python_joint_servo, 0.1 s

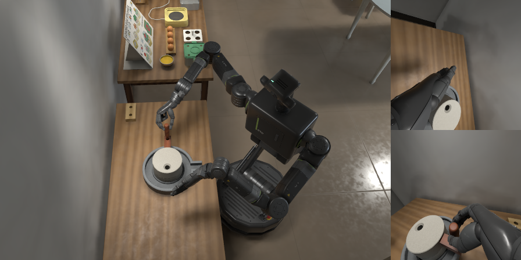R joints 90 113 -81 132 75 -39 81, 397 -405 218, 42 54 -73, 79 -61 0, 19, tips 15 27 124, 23 59 125, 6 62 125, -10 43 56, -22 42 51. L joints 76 5 -54 91 49 -72 145, 560 -167 272, 16 -96 -21, -61 -26 75, 29, tips 55 -104 74, 27 -143 97, 4 -153 102, -18 -145 98, -40 -122 86. Torso joints 217. Base. Camera 1006 353 1549, -43 -39 -81, -70 71 2
right.servo_j([1.579, 1.978, -1.418, 2.305, 1.302, -0.673, 1.414])
right.gripper.move(0.019)
right.move_thumb(0.015, 0.027, 0.124)
right.move_index(0.023, 0.059, 0.125)
right.move_middle(0.006, 0.062, 0.125)
right.move_ring(-0.010, 0.043, 0.056)
right.move_little(-0.022, 0.042, 0.051)
left.servo_j([1.331, 0.095, -0.942, 1.586, 0.858, -1.265, 2.538])
left.gripper.move(0.029)
left.move_thumb(0.055, -0.104, 0.074)
left.move_index(0.027, -0.143, 0.097)
left.move_middle(0.004, -0.153, 0.102)
left.move_ring(-0.018, -0.145, 0.098)
left.move_little(-0.040, -0.122, 0.086)
torso.move(0.217)
base.move(0.000, 0.000, 0.000)

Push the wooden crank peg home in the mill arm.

right.servo_j([1.569, 1.953, -1.393, 2.308, 1.281, -0.732, 1.428])
right.gripper.move(0.004)
right.move_thumb(0.017, 0.048, 0.118)
right.move_index(0.022, 0.050, 0.122)
right.move_middle(0.006, 0.051, 0.121)
right.move_ring(-0.010, 0.042, 0.056)
right.move_little(-0.021, 0.042, 0.051)
left.move_thumb(0.056, -0.104, 0.075)
left.move_middle(0.004, -0.153, 0.103)
left.move_ring(-0.018, -0.144, 0.098)
left.move_little(-0.039, -0.123, 0.085)
